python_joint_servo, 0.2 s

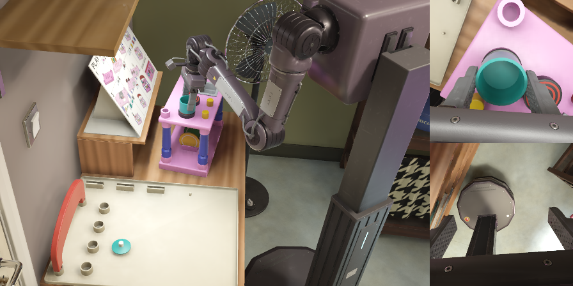R joints 120 44 -112 120 -79 18 164, 410 -170 1220, 0 0 -100, 0 -100 0, 110. L joints -2 8 6 112 2 -108 69, 436 319 1039, 4 14 -99, 97 -24 0, 55. Torso joints 935. Base. Camera -754 1027 1995, 64 -45 -63, -53 -85 7
right.servo_j([2.103, 0.776, -1.951, 2.102, -1.386, 0.322, 2.855])
right.gripper.move(0.110)
left.servo_j([-0.032, 0.145, 0.100, 1.953, 0.027, -1.881, 1.211])
left.gripper.move(0.055)
torso.move(0.935)
base.move(0.000, 0.000, 0.000)

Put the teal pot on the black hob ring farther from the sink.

left.servo_j([-0.035, 0.145, 0.100, 1.949, 0.027, -1.872, 1.212])
left.gripper.move(0.052)
